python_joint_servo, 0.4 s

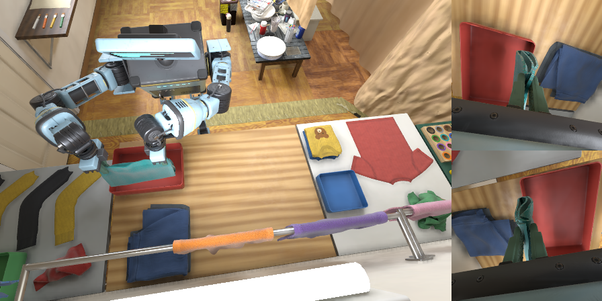R joints 143 43 -84 84 98 -105 -47, 576 -276 1050, 12 1 -99, -99 0 -12, 12. L joints 141 -5 -81 54 96 -104 -30, 576 -51 1049, 10 -1 -99, 99 0 10, 8. Torso joints 319. Base. Camera 940 119 1835, -43 9 -90, 16 99 2
right.servo_j([2.489, 0.746, -1.468, 1.468, 1.718, -1.834, -0.817])
right.gripper.move(0.012)
left.servo_j([2.468, -0.084, -1.406, 0.934, 1.668, -1.808, -0.519])
left.gripper.move(0.008)
torso.move(0.319)
base.move(0.000, 0.000, 0.000)

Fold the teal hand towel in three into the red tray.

right.servo_j([2.490, 0.741, -1.468, 1.468, 1.718, -1.836, -0.814])
right.gripper.move(0.007)
left.servo_j([2.467, -0.078, -1.406, 0.940, 1.669, -1.809, -0.518])
left.gripper.move(0.004)
base.move(0.000, -0.018, 0.000)
